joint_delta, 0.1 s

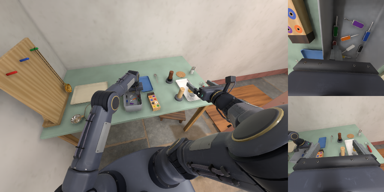R joints 68 -25 0 134 88 52 57, 330 -435 324, 95 -13 -30, -15 -99 -3, 110. L joints -34 82 -8 36 -9 63 25, 608 -156 42, 12 -11 -99, 18 98 -8, 0. Torso joints 479. Camera 45 -27 708, 60 -21 -77, -32 -95 0

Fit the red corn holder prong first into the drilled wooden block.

R500500499500500501500500 L507525500487500485498501
